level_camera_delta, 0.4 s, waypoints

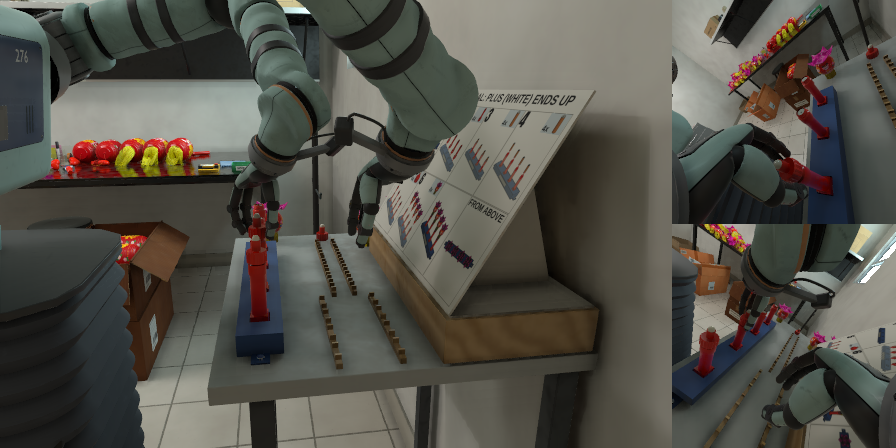R 29 175 569, -23 97 -3, -11 0 99, 30, tips 13 18 105, 18 60 105, 4 61 105. L -117 201 672, 0 100 0, 76 0 -65, 37, tips 13 -14 105, 17 -64 106, 3 -64 105. Base. Camera 1107, 0 28 96, 100 0 0

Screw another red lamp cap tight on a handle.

R500500500500500500499t500499500i500499500m500500500 L499501502500398500501t500500500i500500499m500500500 B500500500
